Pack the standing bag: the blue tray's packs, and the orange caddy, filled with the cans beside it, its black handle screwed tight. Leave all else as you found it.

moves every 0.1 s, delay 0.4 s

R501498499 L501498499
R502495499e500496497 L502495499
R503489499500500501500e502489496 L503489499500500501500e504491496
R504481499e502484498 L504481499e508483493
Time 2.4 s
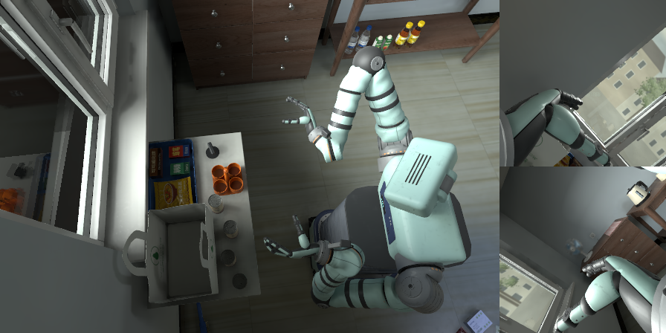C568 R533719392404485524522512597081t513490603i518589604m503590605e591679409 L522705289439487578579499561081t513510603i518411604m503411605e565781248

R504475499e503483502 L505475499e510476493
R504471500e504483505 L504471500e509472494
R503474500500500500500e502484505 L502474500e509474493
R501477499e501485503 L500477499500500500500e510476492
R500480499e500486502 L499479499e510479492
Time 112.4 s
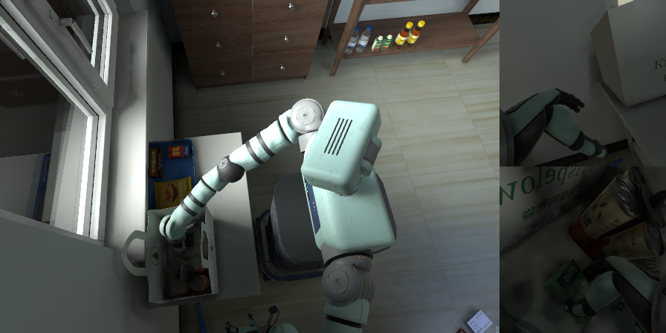C568 R432810298488590542499542409041t513512605i518565606m503567605e486732345 L491801225466587537592521535072t513503605i518418606m503419605e541706182

Rt500503500i500499500
hold
hold
R502497501t500502500m500499500
Rt500498500i500504500m500503500
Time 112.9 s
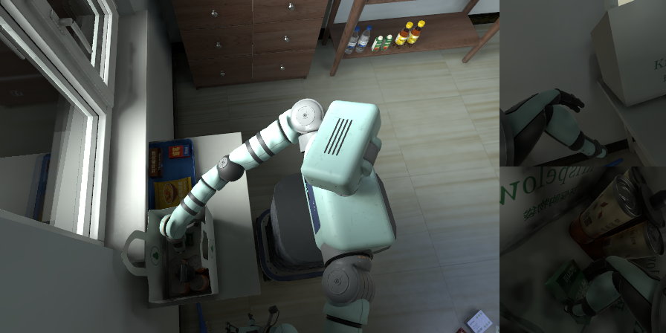C568 R432810298488590542499542409043t513511605i518566606m503567606e485733346 L491801225466587537591521535072t513503605i518418606m503419605e541706182

R502496502t500491500i500511500m500510500
R502494501t500488500i500513500m500513500
R501486501i500510499
R501475502
R502464502e487488523
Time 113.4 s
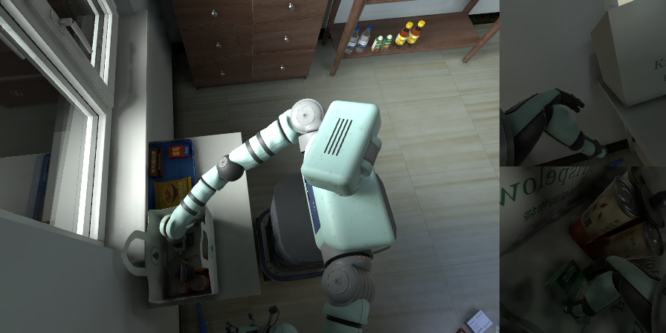C568 R432809298488590542499542409049t513508605i518570606m503570606e485733347 L491801225466587537591521535072t513503605i518418606m503419605e541706182

R502457502i500501500
R501454502
R501453501
R502450502498500500500
R502447504497499501500
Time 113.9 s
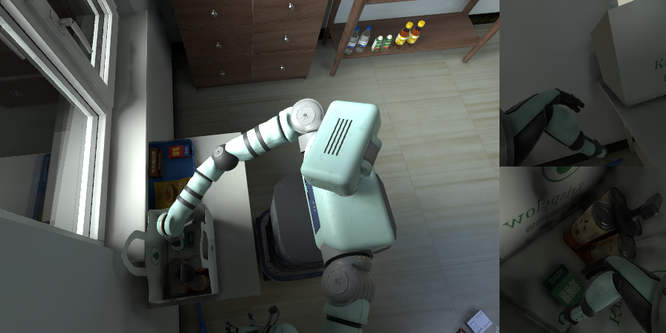C568 R432795298487590542499542409070t513498605i518580605m503580606e479728357 L491801225466587537591521535072t513503605i518418606m503419605e541706182

R501446510496498501500
R501446516495498501500
R501452526494498502500
R499460535494498502500
R497472544494497502500
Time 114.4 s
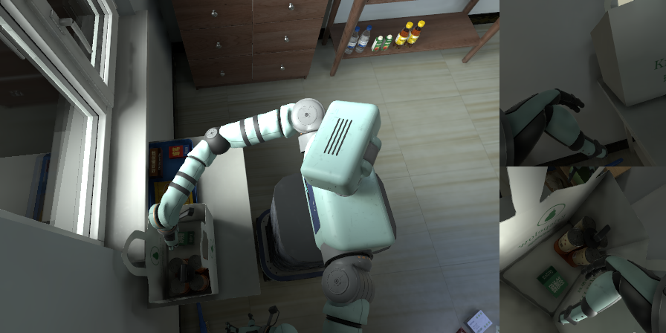C568 R433768300485591538500538408070t513498605i518580605m503581606e474718368 L491801225466587537591521535072t513503605i518418606m503419605e541706182

R496483551494497502500
R496494555494498502500
R496503556494498502500
R496509556495498502500
R497513555496498502500
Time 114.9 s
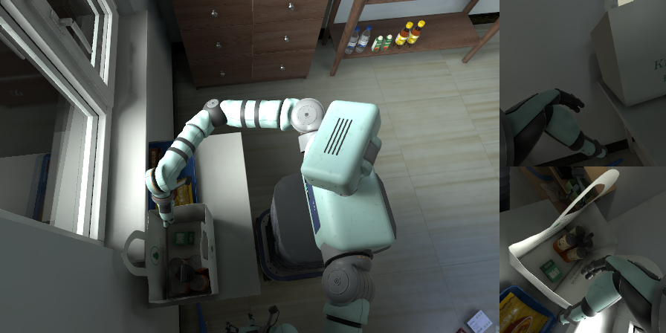C568 R431750320478594526503527404070t513498605i518580605m503581606e475712392 L491801225466587537592521535072t513503605i518418606m503419605e541706182

R497517553496498501500
R497520551496498501500
R497523550497499502500
R497524549497499502500
R498526548497499502500
